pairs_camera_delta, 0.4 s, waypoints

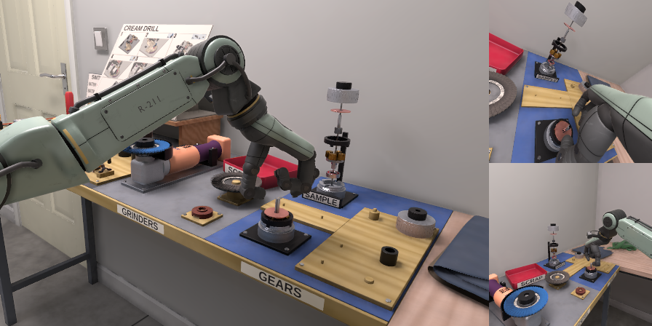R 59 64 667, -4 95 30, 96 -4 27, 28, tips 22 24 129, 22 89 131, 8 52 89, -13 48 80. Base. Camera 324, 5 -95 -30

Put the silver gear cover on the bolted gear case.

position x=+34 y=-22 z=-3 rotation rx=+0.1 ry=-5.5 rz=-1.5 grip=-1 thumb thumb_x=+0 thumb_y=+0 thumb_z=+0 index index_x=+0 index_y=-1 index_z=+0 middle middle_x=+0 middle_y=+0 middle_z=+0 ring ring_x=+0 ring_y=+0 ring_z=-1
